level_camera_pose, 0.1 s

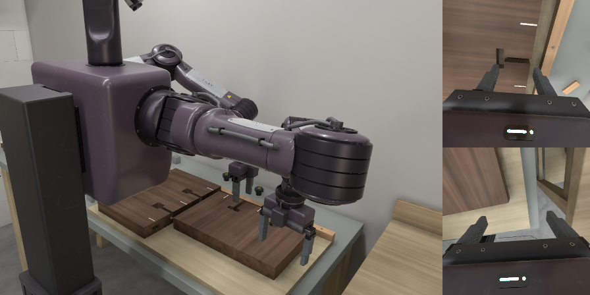R 162 513 694, -4 100 -1, 71 2 -70, 110. L 86 548 1016, 0 100 0, 61 0 79, 63. Base. Camera 630, 1 35 93, 100 -3 0
R540628423496600499571502430110 L521637504500600500561500579063 B500500500

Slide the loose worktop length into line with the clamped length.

R536629426498600499574501433110
